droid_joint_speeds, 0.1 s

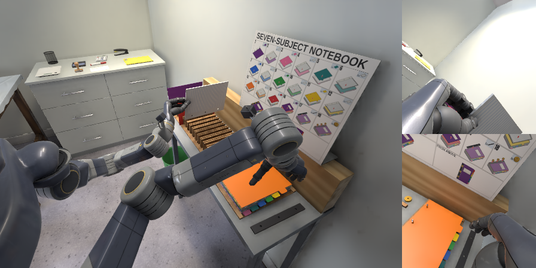R joints -39 104 58 60 -66 -98 -11, 612 -82 180, -9 20 -97, 99 -4 -10, 96, tips 15 -12 123, 21 106 124, 4 106 125, -13 107 122, -28 104 102. L joints 52 55 -65 111 -40 -81 137, 571 366 207, 98 17 7, 18 -94 -30, 0, tips 16 -41 124, 20 -55 126, 5 -52 124, -13 -49 121, -27 -49 108. Torso joints 338. Base. Camera 277 -320 594, 37 71 -60, 88 -47 -1

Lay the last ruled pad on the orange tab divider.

[0.02, 0.04, -0.01, -0.05, -0.01, -0.02, 0.02, 0.00, 0.000, 0.000, 0.000, 0.000, 0.000, 0.000, 0.000, 0.000, 0.000, 0.000, 0.000, 0.000, 0.000, 0.000, 0.000, -0.20, -0.06, -0.79, -0.19, -1.16, -0.14, 0.09, 1.00, 0.000, 0.000, 0.000, 0.000, 0.000, 0.000, 0.000, 0.000, 0.000, 0.000, 0.000, 0.000, 0.000, 0.000, 0.000, -0.018, 0.000, 0.000, 0.00]
